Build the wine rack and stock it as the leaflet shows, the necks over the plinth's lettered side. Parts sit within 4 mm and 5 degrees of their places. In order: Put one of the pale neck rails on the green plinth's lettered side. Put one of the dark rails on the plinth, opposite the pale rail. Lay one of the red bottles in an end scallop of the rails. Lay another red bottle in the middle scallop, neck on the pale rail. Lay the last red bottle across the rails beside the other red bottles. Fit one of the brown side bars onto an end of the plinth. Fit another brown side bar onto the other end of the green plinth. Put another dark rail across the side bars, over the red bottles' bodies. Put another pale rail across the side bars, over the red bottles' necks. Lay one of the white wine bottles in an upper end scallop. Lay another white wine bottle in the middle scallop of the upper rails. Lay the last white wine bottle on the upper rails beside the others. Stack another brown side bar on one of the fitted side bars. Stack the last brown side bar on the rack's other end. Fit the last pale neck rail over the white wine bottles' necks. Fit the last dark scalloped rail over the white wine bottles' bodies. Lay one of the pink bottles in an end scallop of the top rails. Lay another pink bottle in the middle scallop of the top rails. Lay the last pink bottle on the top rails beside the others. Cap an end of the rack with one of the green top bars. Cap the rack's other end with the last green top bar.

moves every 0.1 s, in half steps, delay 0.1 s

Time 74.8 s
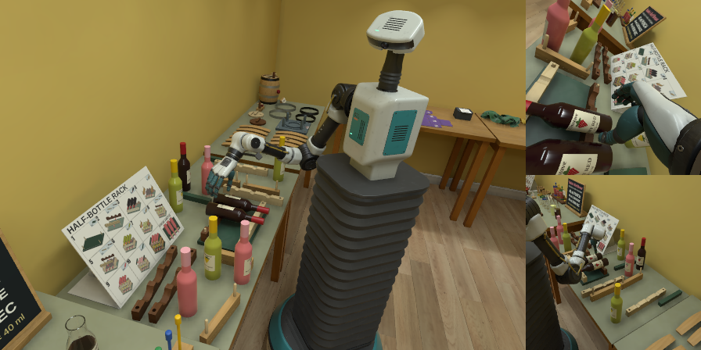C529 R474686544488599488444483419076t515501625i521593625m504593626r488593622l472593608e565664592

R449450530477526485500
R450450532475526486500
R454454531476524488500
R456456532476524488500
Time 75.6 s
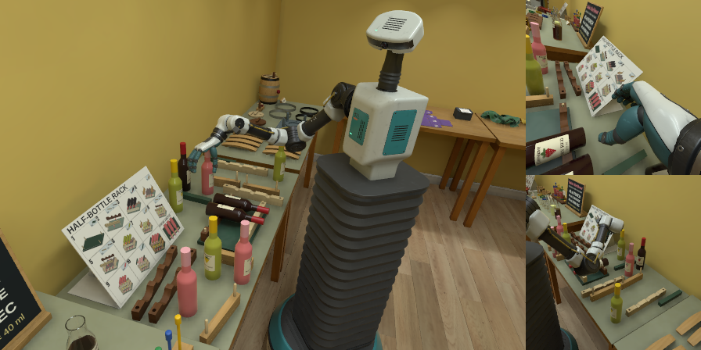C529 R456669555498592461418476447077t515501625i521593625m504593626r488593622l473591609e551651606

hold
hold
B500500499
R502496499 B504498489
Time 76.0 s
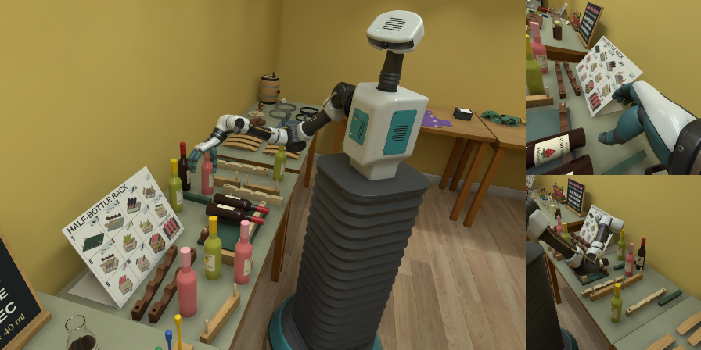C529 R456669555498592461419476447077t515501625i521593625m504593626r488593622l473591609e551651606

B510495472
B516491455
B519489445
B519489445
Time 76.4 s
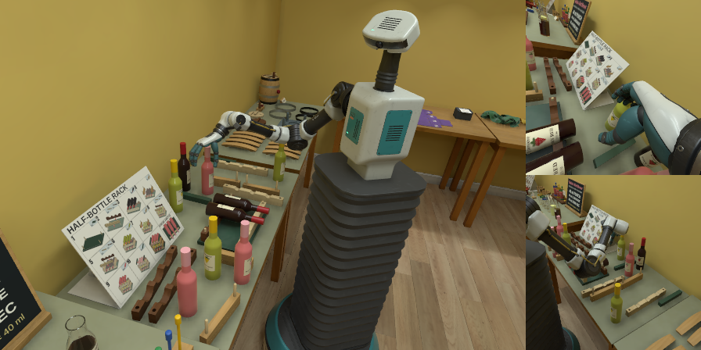C529 R455669570494592462414475455077t515501625i521593625m504593626r488593622l473591609e553651611

B516490453
B510494471
hold
hold
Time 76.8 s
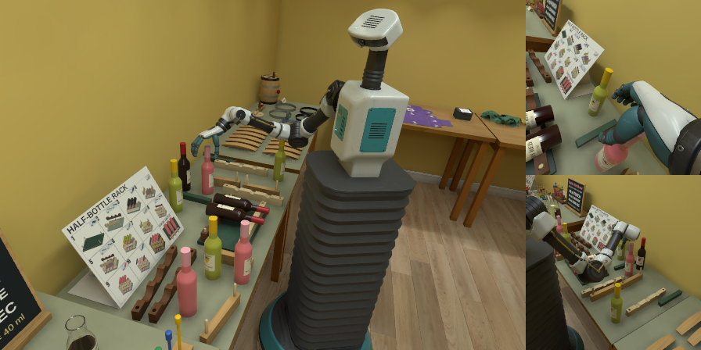C529 R453670590490592462409476466077t515501625i521593625m504593626r488593622l473591609e558651619

hold
hold
hold
hold
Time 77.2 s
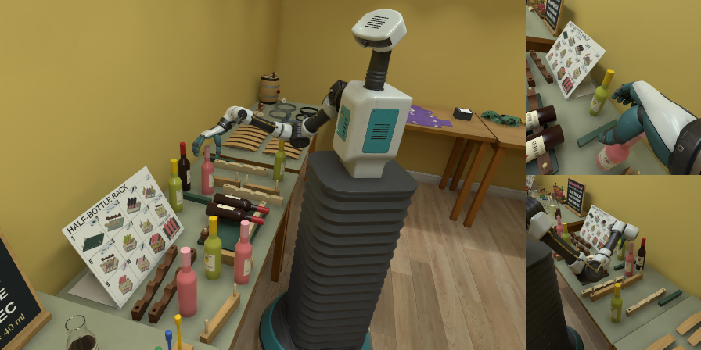C529 R454669588489592463410476465077t515501625i521593625m504593626r488593622l473591609e558651619

hold
hold
hold
R501500525492510495500
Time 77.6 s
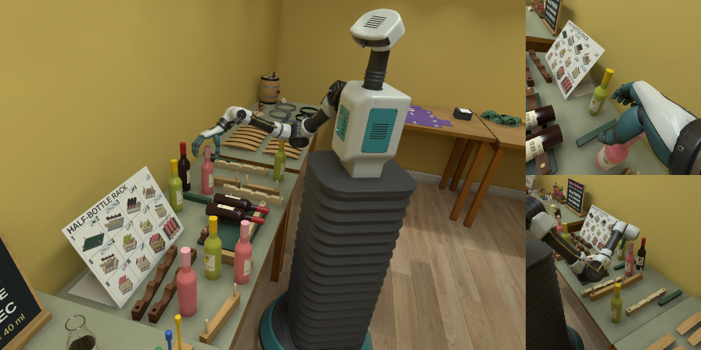C529 R453669589490592463409476465077t515501625i521593625m504593626r488593622l473591609e558651619

R499504552481522490500
R498508567477526490500
R499510565477526490500
R498512561476526492500
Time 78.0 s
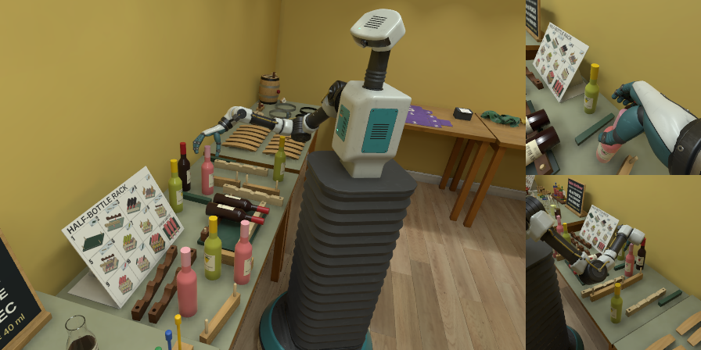C529 R453671599489587452404478482077t515501625i521593625m504593626r488593622l473591609e560646626

R494514556476526492500
R490518553476528494500
R486518548477528496500
R484518542478526498500
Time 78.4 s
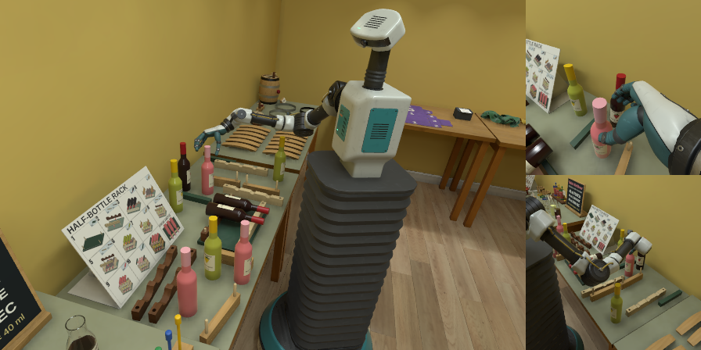C529 R451674611483578440402482505077t515501625i521593625m504593626r488593622l473591609e563642631

R478518538476526499500
R476518533476528499500
R475518529476528499500
R475520525477526500500
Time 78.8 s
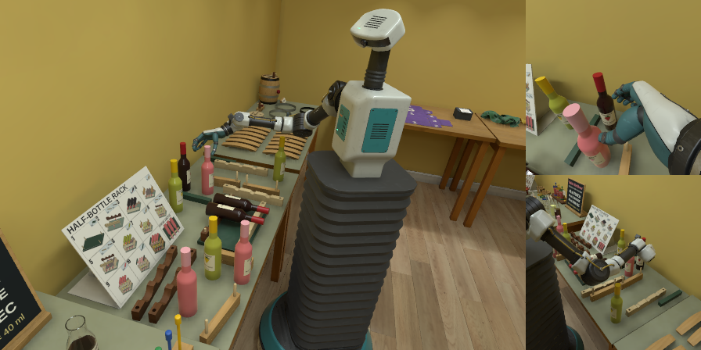C529 R445678619471567431405487527077t515501625i521593625m504593626r488593622l473591609e562643630

R474518523477526500500
R476516520475526501500
R479516517475526501500
R485514510475524503500
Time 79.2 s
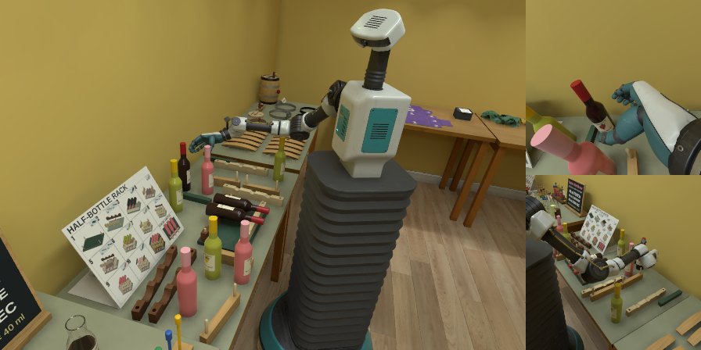C529 R439682624458553427411493546077t515501625i521593625m504593626r488593622l473591609e559645626

R488512502475522503500
R494506500484514502500
hold
hold
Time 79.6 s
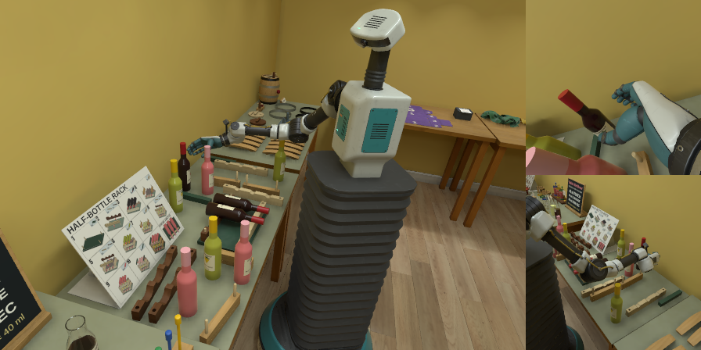C529 R436685625448542426418500558077t515501625i521593625m504593626r488593622l473591609e557647623

R503494497
hold
R500498494
R486516473
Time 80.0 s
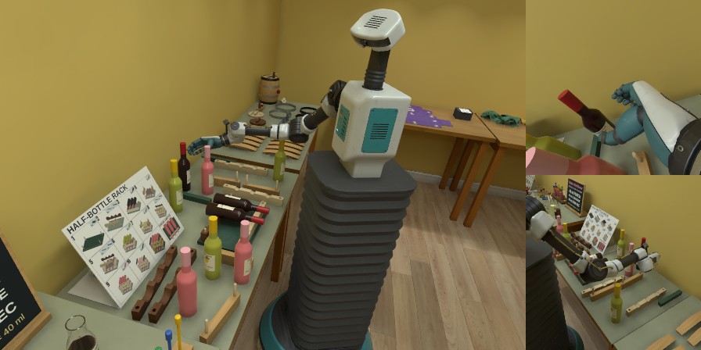C529 R436685625448542426418500558077t515501625i521593625m504593626r488593622l473591609e557647623

R471536451
R461546438
R462546440502502499500
R471536451
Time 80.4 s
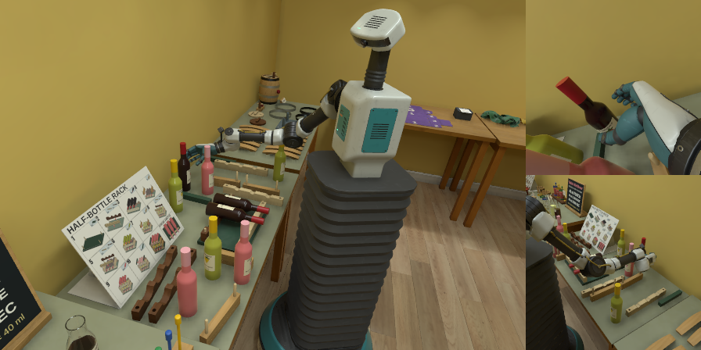C529 R430693616448542426418500557077t515501625i521593625m504593626r488593622l473591609e550650615

R477526464
R486516475500500500500
R491512482
R496504489
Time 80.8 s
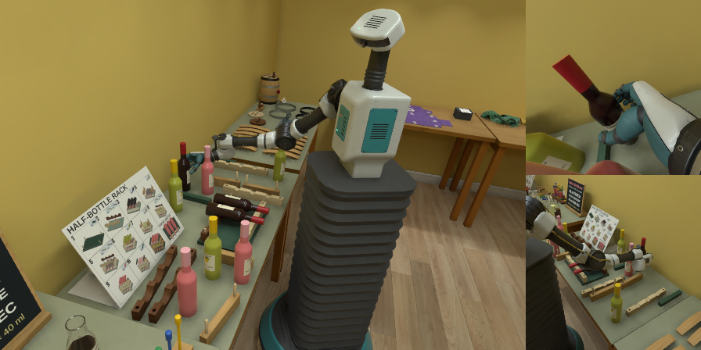C529 R425699609447542426418500558077t515501625i521593625m504593626r488593622l473591609e542649607

hold
hold
hold
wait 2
R506492498
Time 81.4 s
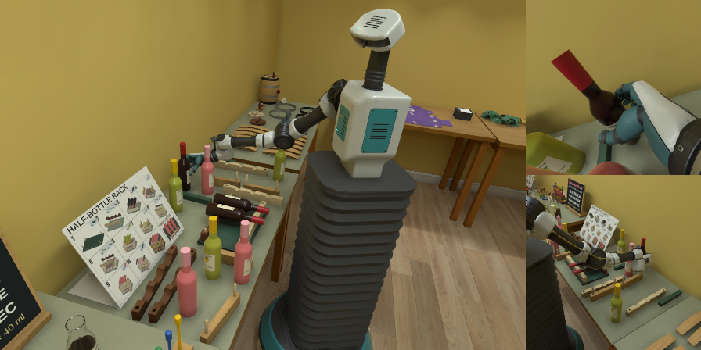C529 R424700608448542426418500558077t515501625i521593625m504593626r488593622l473591609e539648606

hold
R506494498
hold
hold
Rt500504500i500495500m500495500r500496500l499495501
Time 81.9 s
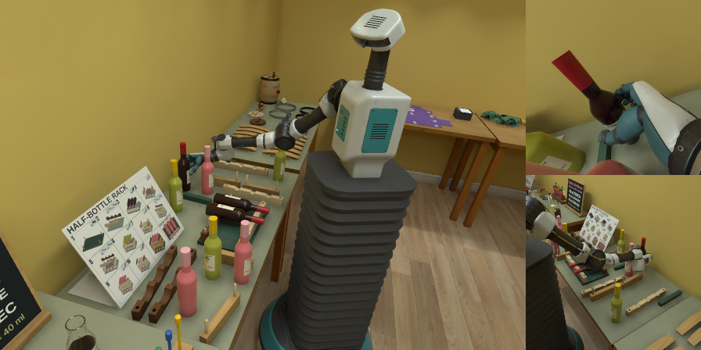C529 R425700608448542426418500558077t515501625i521593625m504593626r488593622l473591609e540648606

Rl499495501
Rt500504500i500495500m500495500l500497500
Rt500504500i500495500m500495500r500496500
Rt500504500i500495500m500495500r500496500l499503498
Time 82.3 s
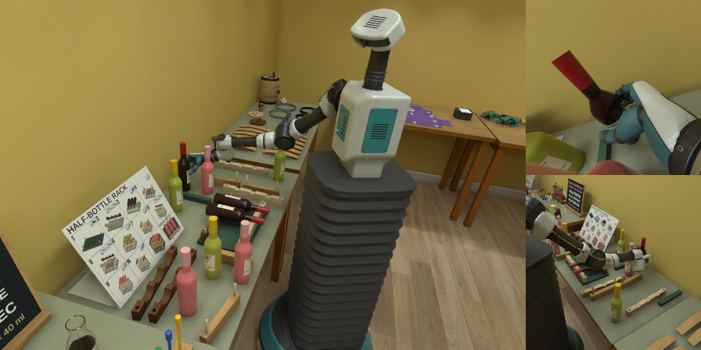C529 R425700608448542426418500558067t515505625i521587625m504588626r488589622l473583611e540648606

Rt500504500i500495500m500495500r500496500l499506498
Rt500504500i500495500m500495500r500496500l499508498
Rt500504500i500495500m500498500r500495500
Rt500504500i500495500m500500499
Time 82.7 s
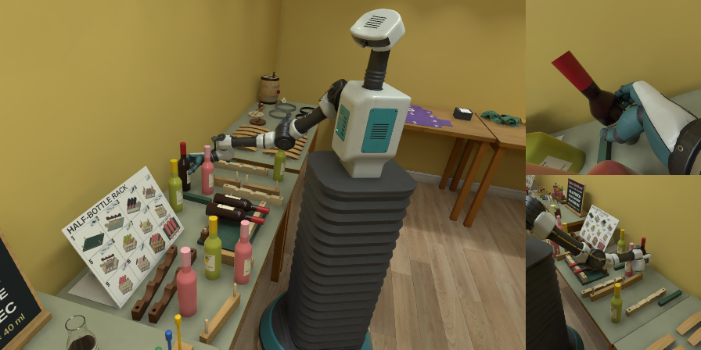C529 R424700608447542426419500558057t515510625i521582625m504582626r488584622l473587610e540648606

Rt500504500i500501500r500495500
Rt499500500i499500500m500499500r500494500
Rt500512499i499493499m500496500
Rt501525496i500486498m500492499r500496499l500499500
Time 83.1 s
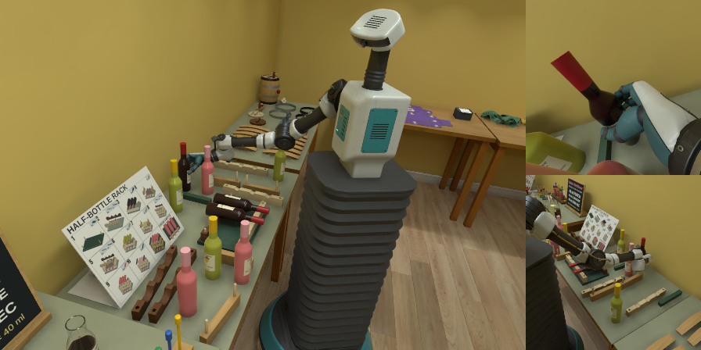C529 R424700608447542426418500558055t515512625i521581626m504582625r488580622l473590609e540648606

Rt503535491i500482497m500490498r500494499
Rl500498501
Rt502535491i499481497m500489498l500498501
R504492499
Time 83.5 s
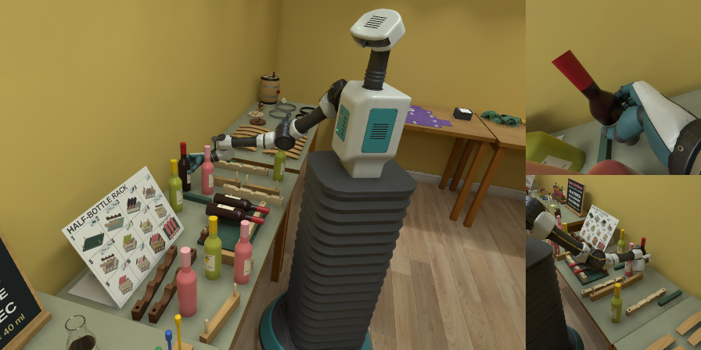C529 R425700608448542426418500558050t516514624i521579625m504580625r487579622l473589609e540648606

R504488499l500499500
R504480499l500501500
R501470497
R501458497
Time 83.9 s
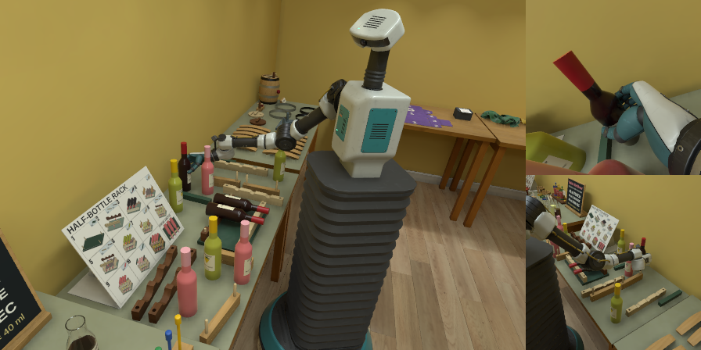C529 R425699608448543426418500558050t514514624i520579625m503580625r487579622l473586610e542649606

R503450497
R506448498
R503454497
R503470497
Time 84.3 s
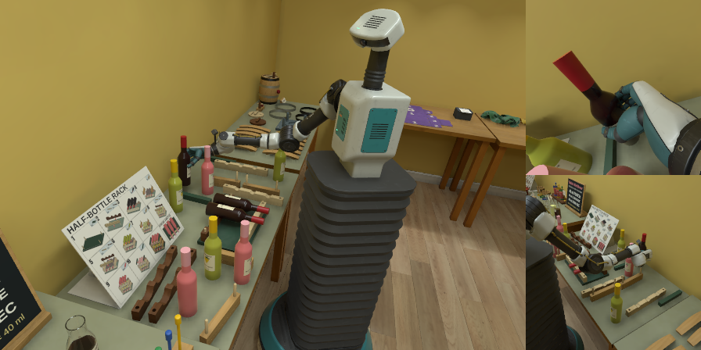C529 R425690608448543426418500558050t514514624i520579625m503580625r487579622l473588610e546651607

hold
R504490499
hold
hold
R502472489511490500500
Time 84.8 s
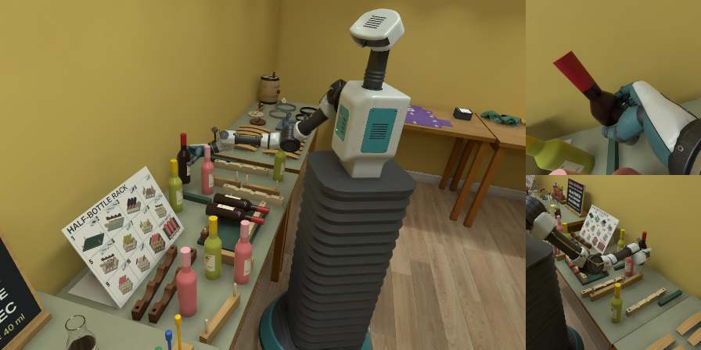C529 R425688608448542426418500558050t514514624i520579625m503580625r487579622l473588610e547652608

R502452478522480502500
R500440472529476502500
R504444471529476502500
R505442468529476502500
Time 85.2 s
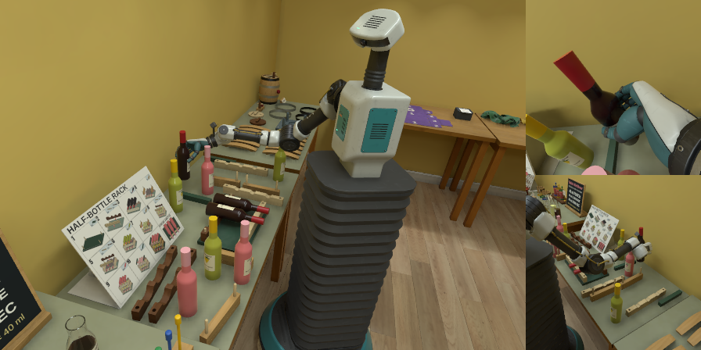C529 R425681604457554427411491546050t514514624i520579625m503580625r487579622l473588610e546651609

R509446467529476504500
R512452463527478504500
R519456461527478504500
R527460458527478504500
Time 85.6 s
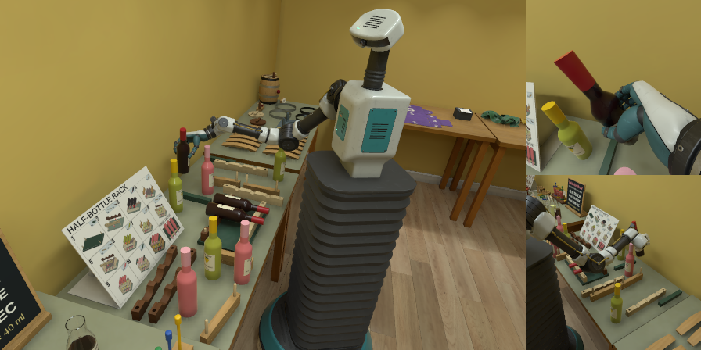C529 R427672597468567434406481527050t514514624i520579625m503580625r487579622l473588610e545650609

R533466457530478506500
R538470455530480506500
R543472456528480506500
R549476455528478506500
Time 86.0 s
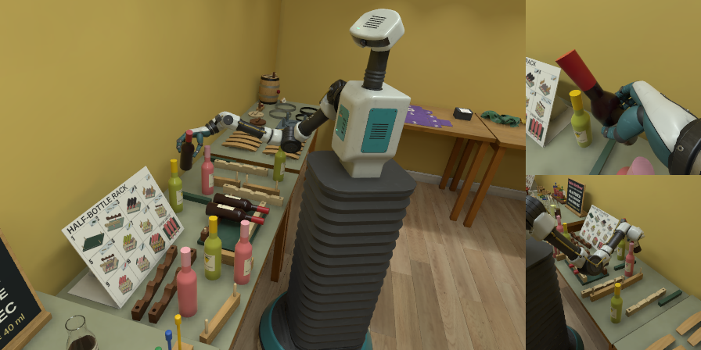C529 R434667589474579445404474508050t515514624i520579625m503580625r487579622l473588610e548653607

R552476457529478508500
R553478458528480506500
R550482464526482505500
R534488476516488502500
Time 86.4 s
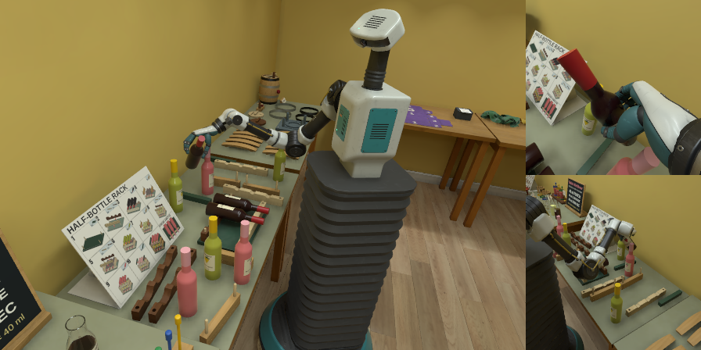C529 R444664581477588459405470488050t515514625i520579625m503580625r487578622l473588610e553656606

R514492492
hold
hold
R502492499501500502500
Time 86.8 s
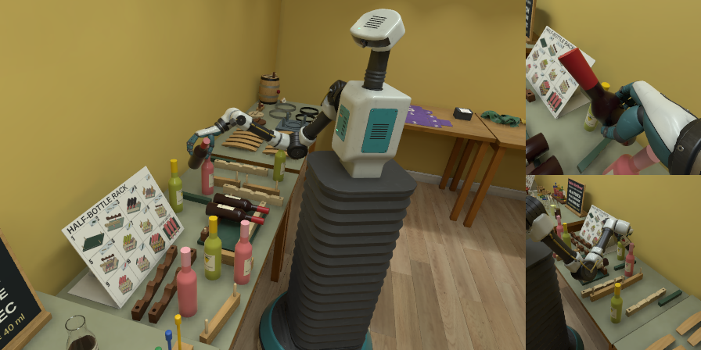C529 R447664579478590462406470483050t516514625i520579625m503580626r487578622l473588610e555658605

B500500501
B496503509
R503492497 B490507523
B483512540
